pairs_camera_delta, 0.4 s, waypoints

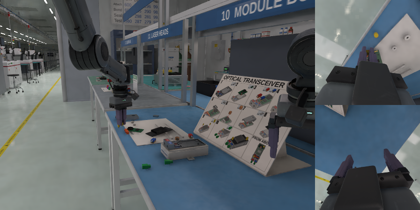R 294 100 466, 17 90 39, 85 7 -52, 94. L -169 80 1072, -1 98 21, 71 -14 69, 10. Base. Camera 341, 0 -98 -21

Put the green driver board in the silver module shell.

R: position x=+0 y=+0 z=+0 | L: position x=+38 y=+0 z=-1 rotation rx=-0.6 ry=+27.8 rz=+5.5 grip=-10 | base forward=+0 left=+0 turn_left=+0.0
